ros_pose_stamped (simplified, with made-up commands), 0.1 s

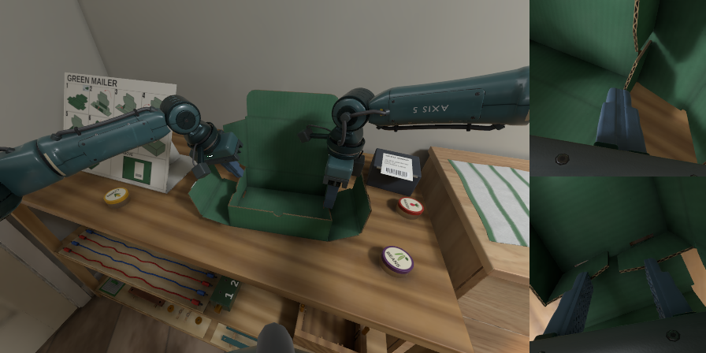R 501 -139 76, 5 0 -100, 95 -32 4, 52. L 565 90 88, 30 -42 -86, 26 90 -35, 0. Base. Head 2 38. Camera 114 4 424, 79 3 -61, 4 -100 0
right_pose: {position: {x: 0.5009, y: -0.1387, z: 0.0764}, orientation: {x: 0.812, y: 0.584, z: 0.019, w: 0.013}}
right_gripper: {position: 0.0524}
left_pose: {position: {x: 0.5647, y: 0.0903, z: 0.0875}, orientation: {x: 0.100, y: 0.958, z: -0.203, w: 0.176}}
left_gripper: {position: 0.0000}
base: {forward: 0.0000, left: 0.0000, turn_left: 0.000}
head: {pan: 0.038, tilt: 0.661}

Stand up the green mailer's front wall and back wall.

right_pose: {position: {x: 0.4999, y: -0.1397, z: 0.0644}, orientation: {x: 0.812, y: 0.583, z: 0.018, w: 0.017}}
right_gripper: {position: 0.0529}
left_pose: {position: {x: 0.5619, y: 0.0973, z: 0.1326}, orientation: {x: 0.099, y: 0.960, z: -0.211, w: 0.155}}
left_gripper: {position: 0.0003}
base: {forward: -0.0001, left: -0.0001, turn_left: 0.000}
head: {pan: 0.040, tilt: 0.660}
